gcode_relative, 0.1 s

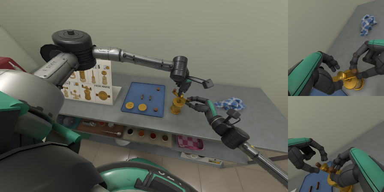R 476 -58 149, 24 92 -30, 97 -25 1, 11, tips 15 33 125, 24 58 125, 6 59 125, -10 43 55, -22 42 51. L 502 -10 176, 0 -1 -100, -95 31 0, 30, tips 15 -25 124, 23 -69 125, 6 -69 125, -10 -40 66, -21 -39 59. Base. Head 23 46. Camera 101 32 560, 59 27 -76, 39 -92 -2

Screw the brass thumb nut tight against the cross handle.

T1 G91 G1 X0.0 Y0.0 Z0.0 A0.0 B0.0 C0.0 S0.0
T2 G91 G1 X0.0 Y0.3 Z0.0 A0.3 B0.3 C11.8 S29.5
